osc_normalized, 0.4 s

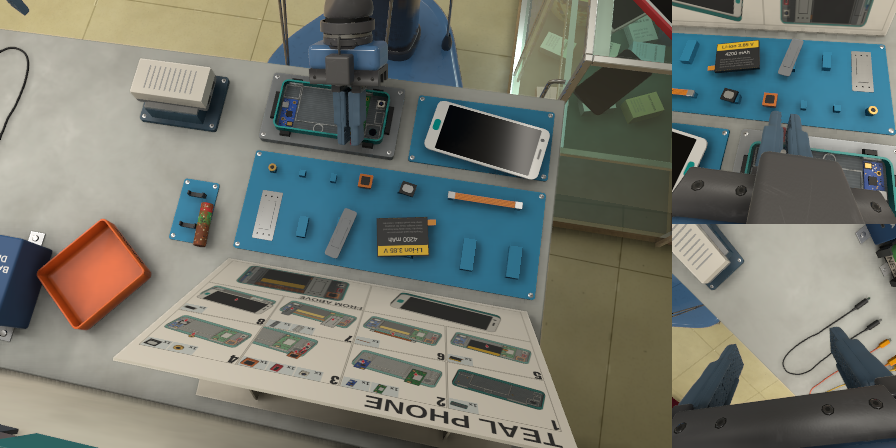R 521 -272 1046, 8 5 -100, 97 -25 7, 94. L 421 181 901, 69 29 -67, 22 -96 -19, 8. Base. Camera 698 357 1620, -20 -19 -96, -41 91 -9

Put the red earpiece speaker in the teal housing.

[0.000, 0.000, 0.000, 0.000, 0.000, 0.000, -1.00, -0.287, 0.049, -0.041, 0.259, 0.056, 0.010, 0.84, 0.000, 0.000, 0.000]
